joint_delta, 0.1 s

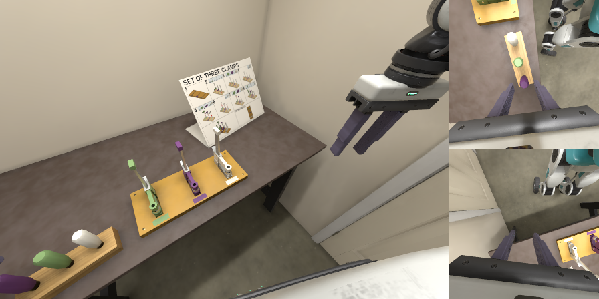R joints 112 80 -86 119 -74 110 -130, 339 -370 1068, 0 0 -100, 15 99 0, 50. L joints 93 101 -83 135 -83 97 -36, 267 397 974, 0 0 -100, -94 -34 0, 55. Torso joints 366. Base. Camera 149 -18 1336, 68 -15 -72, -22 -97 0

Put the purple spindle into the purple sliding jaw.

L475498478505468470504500 B500500500
